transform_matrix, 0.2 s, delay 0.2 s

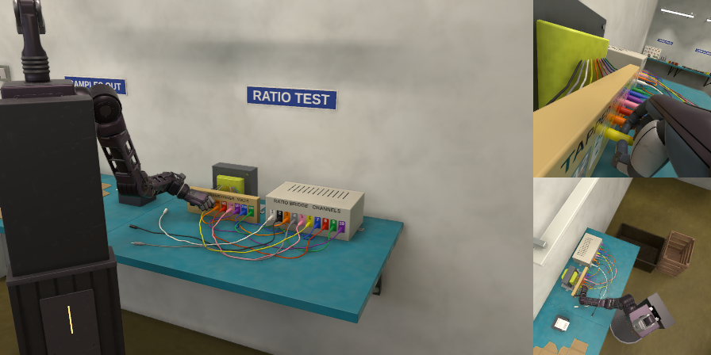R 330 -550 38, 15 -49 -86, -75 -62 22, 0, tips 12 31 89, 15 49 92, 6 38 53, -8 36 47, -18 35 43. Base. Camera -1385 -17 724, 87 -40 -30, -42 -91 0
matrix: 0.641 -0.752 0.151 0.330 -0.612 -0.620 -0.490 -0.550 0.462 0.222 -0.858 0.038; gripper: 0.000; thumb: 0.012 0.031 0.089; index: 0.015 0.049 0.092; middle: 0.006 0.038 0.053; ring: -0.008 0.036 0.047; little: -0.018 0.035 0.043
base: 0.000 0.000 0.000

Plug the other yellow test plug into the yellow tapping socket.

matrix: 0.645 -0.748 0.154 0.332 -0.608 -0.625 -0.489 -0.554 0.463 0.222 -0.858 0.039; gripper: 0.001; thumb: 0.012 0.029 0.089; index: 0.015 0.051 0.092
